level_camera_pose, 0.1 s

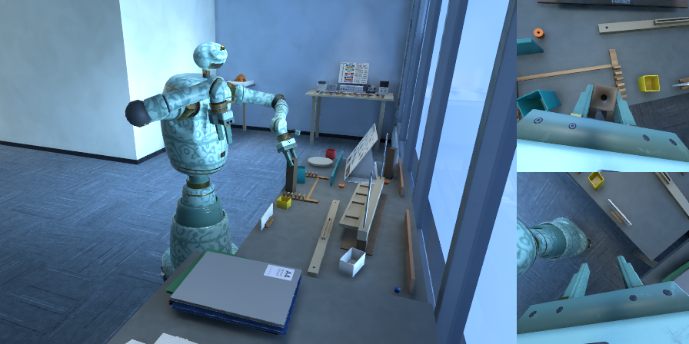R -126 364 1349, 15 98 12, 62 0 -79, 51. L 191 580 1702, 39 85 -34, -66 0 -75, 35. Base. Camera 744, 1 35 94, 100 -2 0
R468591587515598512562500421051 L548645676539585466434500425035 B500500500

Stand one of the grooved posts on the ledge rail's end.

L548644675539585466434500425025
